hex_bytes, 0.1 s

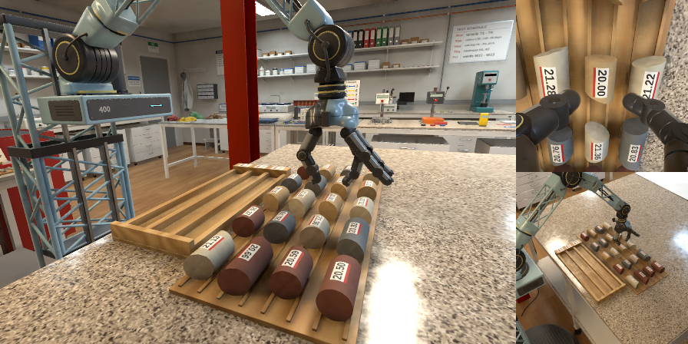R 166 192 638, 3 100 -2, 90 -4 -43, 47, tips 0 -36 175, 30 119 162, 0 34 178, -30 119 162. Base. Camera 301, -1 27 96, 100 3 0

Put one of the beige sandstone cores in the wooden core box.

80C7FB86C800800800B07800800800800800800800800800800800800800800800
